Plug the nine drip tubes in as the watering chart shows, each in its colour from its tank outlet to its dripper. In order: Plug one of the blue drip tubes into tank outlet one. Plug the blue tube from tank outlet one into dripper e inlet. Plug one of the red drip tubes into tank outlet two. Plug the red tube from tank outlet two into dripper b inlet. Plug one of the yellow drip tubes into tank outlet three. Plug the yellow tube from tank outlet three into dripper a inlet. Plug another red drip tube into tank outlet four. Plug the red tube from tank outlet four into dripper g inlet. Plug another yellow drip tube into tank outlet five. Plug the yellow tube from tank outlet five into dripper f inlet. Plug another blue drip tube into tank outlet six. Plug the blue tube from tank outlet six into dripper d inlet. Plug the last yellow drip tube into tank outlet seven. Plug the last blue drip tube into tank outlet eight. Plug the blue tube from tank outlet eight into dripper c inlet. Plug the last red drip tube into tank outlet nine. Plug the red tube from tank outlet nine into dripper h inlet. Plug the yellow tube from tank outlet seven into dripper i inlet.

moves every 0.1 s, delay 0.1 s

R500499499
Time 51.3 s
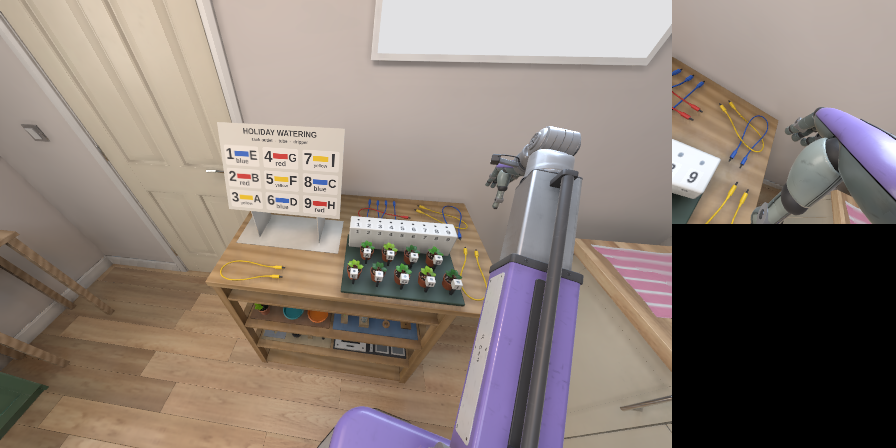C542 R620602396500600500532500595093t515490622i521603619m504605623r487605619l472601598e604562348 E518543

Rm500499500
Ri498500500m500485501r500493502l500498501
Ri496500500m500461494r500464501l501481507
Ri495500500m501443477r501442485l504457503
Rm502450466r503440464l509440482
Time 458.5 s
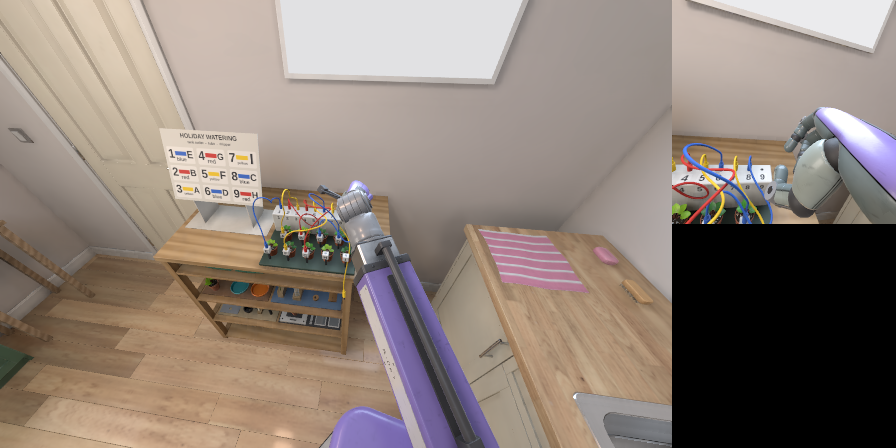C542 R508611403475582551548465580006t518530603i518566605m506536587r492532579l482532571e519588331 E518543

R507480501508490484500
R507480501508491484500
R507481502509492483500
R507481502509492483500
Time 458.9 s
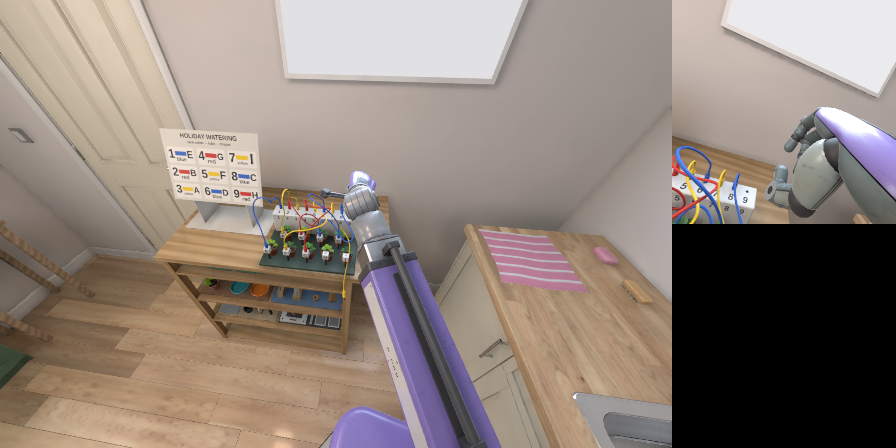C542 R511604403485581556530450581006t518530603i518566605m506536587r492532579l482532571e521587329 E518543

R507481502508493483500
R506484501507494486500
R504488500506496489500
R503493499
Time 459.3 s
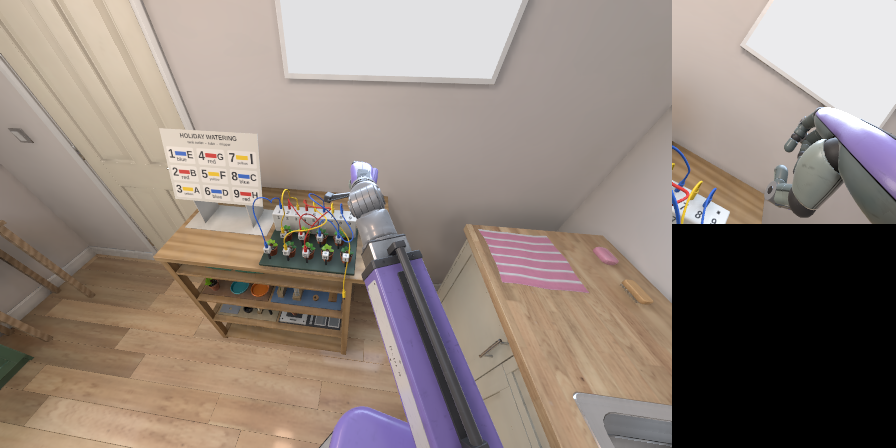C542 R514597405497577564510437577006t518530603i518566605m506536587r492532579l482532571e523585329 E518543

hold
R502499500500500500500
hold
hold
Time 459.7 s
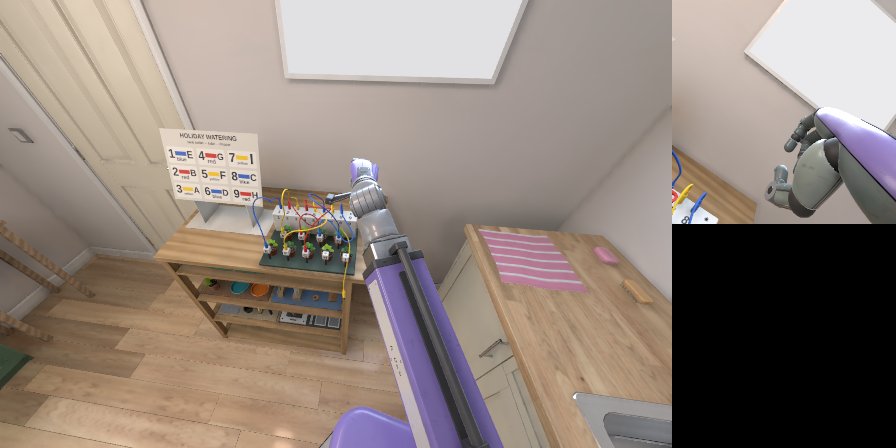C542 R514595405500575566505434575006t518530603i518566605m506536587r492532579l482532571e523585328 E518543

E507500
E529502
E560503
E594505
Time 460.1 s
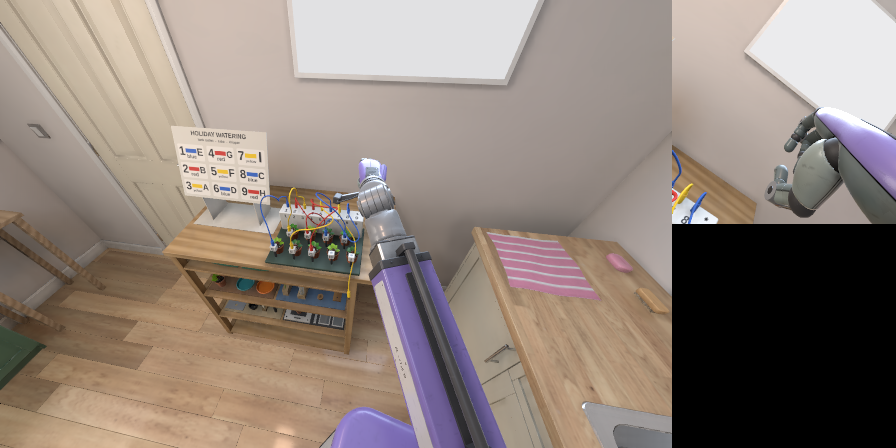C543 R532595403506575565512434574006t518530603i518566605m506536587r492532579l482532571e533585326 E524543

E621506
E637508
E639508
E627507
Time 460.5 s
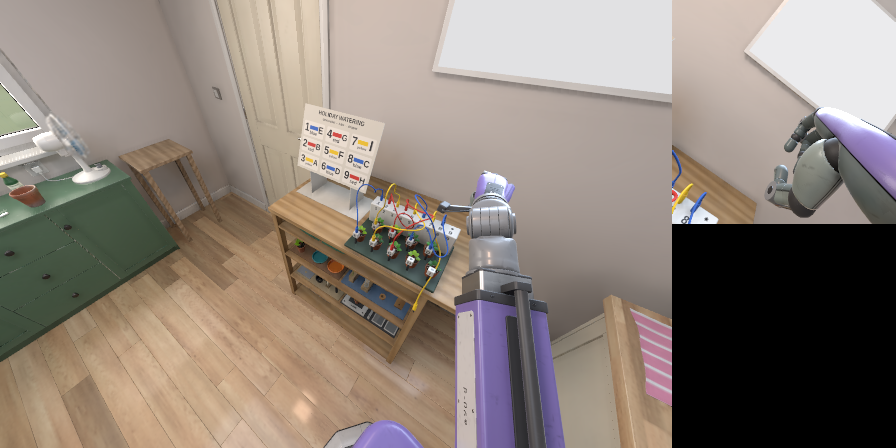C544 R617595361539575553549434557006t518530603i518566605m506536587r492532579l482532571e577584294 E555545

E604505
E569504
hold
hold
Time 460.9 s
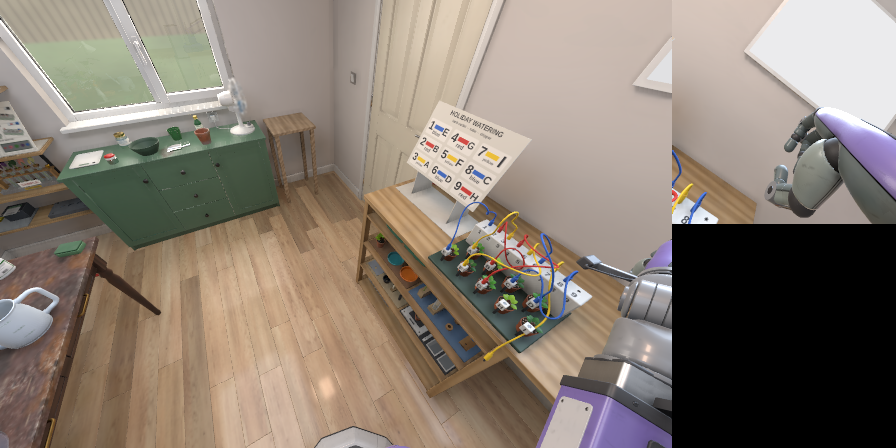C546 R654594313555575536566434537006t518530603i518566605m506536587r492532579l482532571e595584264 E576546

hold
hold
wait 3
B500501500
B500503500
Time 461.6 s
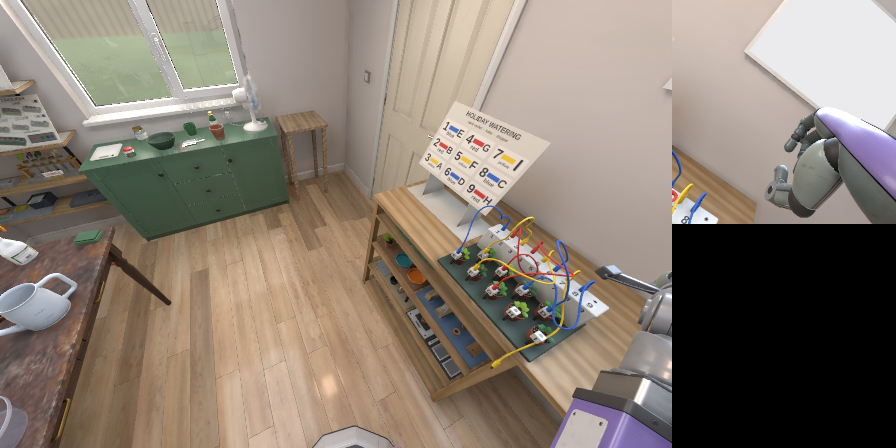C546 R657594308556575534567434535006t518530603i518566605m506536587r492532579l482532571e596584261 E577546

R499499499 B499507500
B498511500
B498514500
B498517500
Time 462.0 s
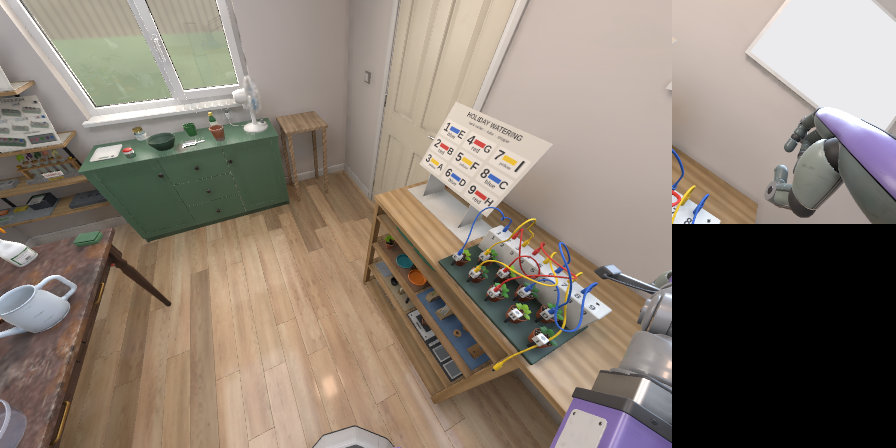C546 R656594308556575534567434535006t518530603i518566605m506536587r492532579l482532571e595584261 E577546

B498520500
B497524500
B496527500
B496530500
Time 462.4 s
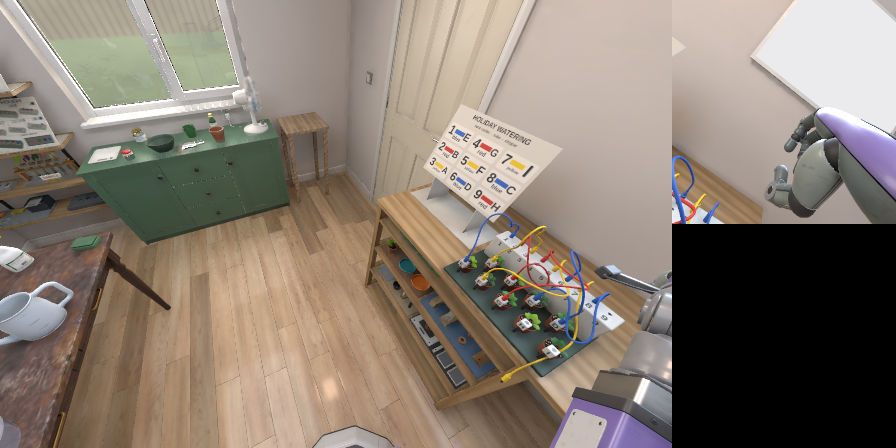C546 R656594308556575534567434535006t518530603i518566605m506536587r492532579l482532571e595584261 E577546

B495534500
B495537500
B495539500
B495542500
